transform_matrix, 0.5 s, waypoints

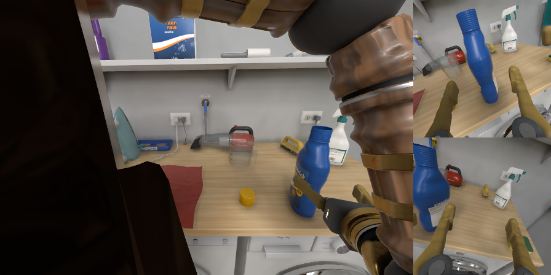R 661 33 190, 51 82 -24, 85 -53 0, 100. L 509 145 149, 76 62 -17, 63 -77 0, 100. Camera 142 78 371, 50 79 -35, 84 -54 -1
right matrix: 0.127 0.850 0.512 0.661 0.204 -0.528 0.825 0.033 0.971 0.000 -0.240 0.190; gripper: 0.100
left matrix: 0.137 0.632 0.763 0.509 0.107 -0.775 0.623 0.145 0.985 -0.003 -0.174 0.149; gripper: 0.100

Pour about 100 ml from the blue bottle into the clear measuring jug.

right matrix: 0.127 0.849 0.512 0.662 0.205 -0.528 0.824 0.033 0.971 0.000 -0.241 0.190
left matrix: 0.138 0.621 0.772 0.567 0.103 -0.784 0.612 0.193 0.985 -0.005 -0.172 0.126
